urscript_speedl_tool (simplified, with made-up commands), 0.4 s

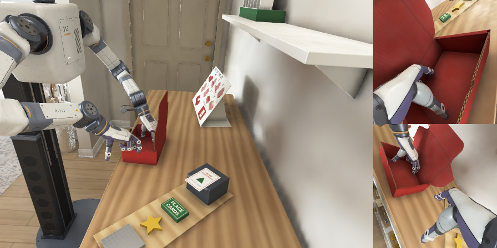R -212 531 749, 8 100 -1, 86 -6 50, 96, tips 15 -12 123, 23 103 125, 6 107 126, -10 40 66, -21 39 60. L -147 640 1014, 0 100 0, -75 0 66, 96, tips 15 12 122, 23 -106 124, 7 -106 125, -10 -40 66, -21 -39 60. Camera 1485, 3 46 89, 100 -6 0

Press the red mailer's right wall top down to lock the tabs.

right: speedl(in_tool([-0.082, 0.002, -0.011, -0.01, -0.04, -0.50]), a=5)
right: rq_move(0)
right: set_thumb([0.000, 0.000, 0.000])
right: set_index([0.000, 0.000, 0.000])
right: set_middle([0.000, 0.000, 0.000])
right: set_ring([0.000, 0.000, 0.000])
right: set_little([0.000, 0.000, 0.000])
left: speedl(in_tool([-0.052, -0.062, 0.001, 0.00, 0.00, 0.00]), a=5)
left: rq_move(1)
left: set_thumb([0.000, 0.000, 0.000])
left: set_index([0.000, 0.000, 0.000])
left: set_middle([0.000, 0.000, 0.000])
left: set_ring([0.000, 0.000, 0.000])
left: set_little([0.000, 0.000, 0.000])
